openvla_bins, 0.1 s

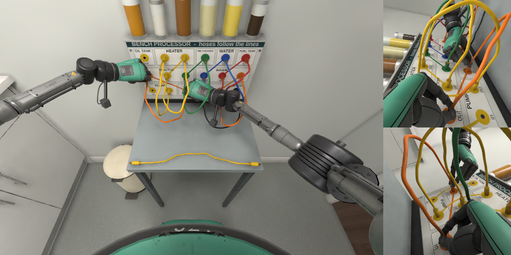R -21 -149 722, -41 -13 90, -81 -40 -42, 0, tips 16 39 124, 17 55 125, 6 44 65, -10 41 57, -21 41 52. L -183 -198 657, 17 -13 98, -97 17 19, 0, tips 16 -37 124, 17 -54 126, 7 -44 63, -10 -41 57, -22 -42 51. Base. Head 0 50. Camera 579, 0 -60 -80

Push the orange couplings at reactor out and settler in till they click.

128 128 128 128 128 128 0 128 128 128 128 128 128 128 128 128 127 128 128 128 128 128 128 128 128 128 128 128 1 128 128 128 128 128 128 128 128 128 128 127 128 128 128 128 128 128 128 128 128
